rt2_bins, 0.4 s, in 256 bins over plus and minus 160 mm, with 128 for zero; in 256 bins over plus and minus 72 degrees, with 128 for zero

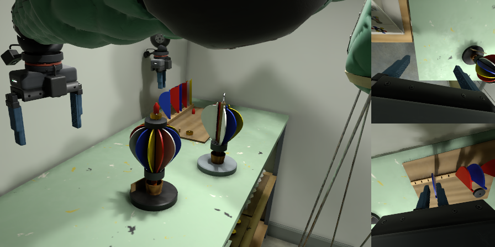R 953 -149 179, -7 -1 -100, 25 -97 0, 17. L 579 621 291, 0 0 -100, 0 -100 0, 110. Base. Camera 14 948 547, 55 -76 -35, -80 -60 6

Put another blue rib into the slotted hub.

0 128 128 124 128 128 128 215 128 128 128 128 128 128 0 128 128 128
